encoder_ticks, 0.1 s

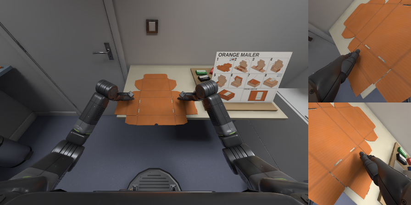R joints 29 21 -19 100 25 -96 13, 482 -207 895, -23 -4 -97, 96 17 -23, 28, tips 56 104 74, 26 140 101, 5 154 101, -18 145 97, -40 123 85. L joints 31 23 -25 100 27 -95 19, 481 187 895, -23 4 -97, -96 16 24, 29, tips 56 -104 75, 27 -141 101, 5 -154 102, -17 -145 98, -39 -120 88. Torso joints 356. Base. Camera 72 0 1444, 64 0 -77, 0 -100 0
2378,2289,1833,3190,2338,951,2194,28,56,104,74,26,140,101,5,154,101,-18,145,97,-40,123,85,2406,2307,1760,3189,2358,962,2262,29,56,-104,75,27,-141,101,5,-154,102,-17,-145,98,-39,-120,88,356,0,0,2048

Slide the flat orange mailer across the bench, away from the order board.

2340,2295,1834,3255,2336,924,2217,28,56,104,74,27,143,97,5,153,102,-18,145,97,-40,123,86,2365,2330,1772,3252,2367,941,2275,26,56,-103,75,27,-143,97,4,-152,103,-18,-144,98,-40,-122,85,356,0,0,2048
